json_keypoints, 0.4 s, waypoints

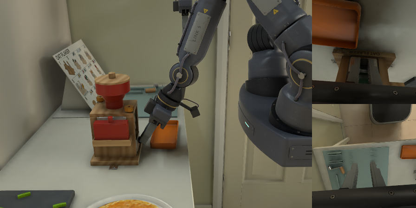R 338 -344 1139, 0 0 -100, 0 100 0, 25. L 476 60 888, 53 0 -85, 0 100 0, 15. Base. Camera 387 909 1304, 6 -94 -34, -100 -5 -4
{"right": {"points": [338.3, -344.3, 1259.1, 338.3, -366.1, 1139.0, 338.1, -321.2, 1139.2]}, "left": {"points": [412.0, 60.6, 990.1, 475.8, 77.7, 888.5, 475.7, 43.1, 888.4]}, "base": [0.0, 0.0, 0.000]}

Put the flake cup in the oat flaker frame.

{"right": {"points": [338.3, -344.8, 1259.2, 337.7, -366.5, 1139.0, 337.7, -321.6, 1139.3]}, "left": {"points": [425.9, 61.0, 988.8, 490.2, 75.3, 887.5, 490.1, 46.6, 887.4]}, "base": [0.5, 0.0, 0.000]}
